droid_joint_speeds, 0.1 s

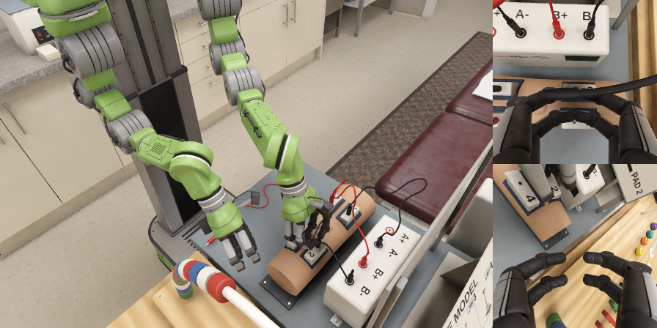R joints 2 -35 85 62 28 -91 55, 578 -212 901, 57 0 -82, 71 -50 50, 22, tips 18 -19 131, 18 19 130, -18 19 130, -18 -19 131. L joints -29 15 60 24 17 -95 148, 638 -57 862, 39 0 -92, 0 -100 0, 6, tips 19 11 130, 18 -11 130, -18 -6 130, -18 7 130. Torso joints 661. Base. Camera 870 -447 1566, -54 47 -70, 71 70 -7

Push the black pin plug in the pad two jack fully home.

[0.00, 0.00, 0.00, 0.00, 0.00, 0.00, 0.00, 0.83, 0.000, 0.000, 0.000, 0.000, 0.000, 0.000, 0.000, 0.000, 0.000, 0.000, 0.000, 0.000, 0.00, 0.00, 0.00, 0.00, 0.00, 0.00, 0.00, 1.00, 0.000, -0.015, 0.002, 0.000, 0.000, 0.000, 0.000, 0.012, 0.000, 0.000, 0.000, 0.000, 0.000, 0.000, 0.000, 0.00]
